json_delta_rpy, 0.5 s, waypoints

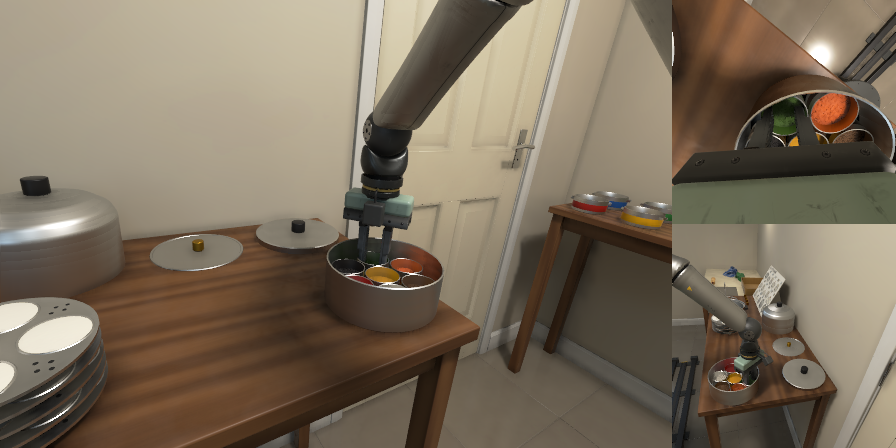R 538 -3 46, 0 0 -100, -77 -64 0, 27. Camera 96 353 306, 80 -50 -33, -50 -86 7

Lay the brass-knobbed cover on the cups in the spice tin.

{"arm": {"position": {"x": -0.1, "y": 0.0, "z": 0.5}, "rotation": {"roll": 0.1, "pitch": -0.1, "yaw": 0.1}, "grip": 0.19}}
